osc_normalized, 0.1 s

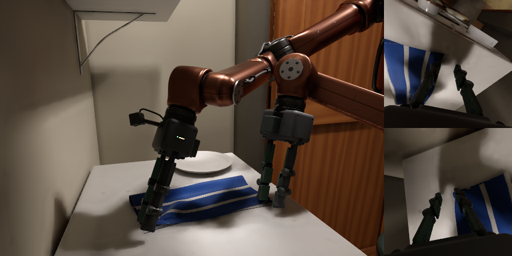R 788 -13 35, 39 26 -88, 12 -96 -23, 36. L 522 -29 33, 26 14 -96, -21 97 9, 36. Camera 800 416 290, -22 -95 -21, -97 23 -2

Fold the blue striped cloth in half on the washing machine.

[-0.021, -0.007, 0.033, 0.003, -0.021, 0.069, 0.47, 0.001, -0.002, 0.029, -0.037, -0.004, 0.085, 0.47]
